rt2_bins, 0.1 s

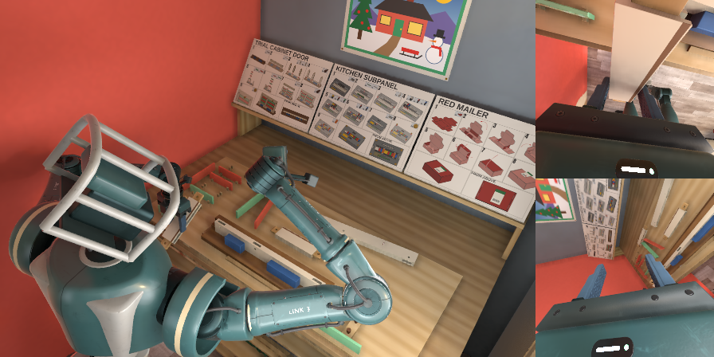R 414 -212 533, 84 17 -51, -45 -31 -84, 70. L 448 178 142, 0 0 -100, -20 -98 0, 49. Base. Camera -376 -551 1154, 72 35 -61, 45 -89 3

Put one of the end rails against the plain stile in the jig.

0 128 128 128 128 128 128 94 134 123 130 126 114 128 164 128 128 128
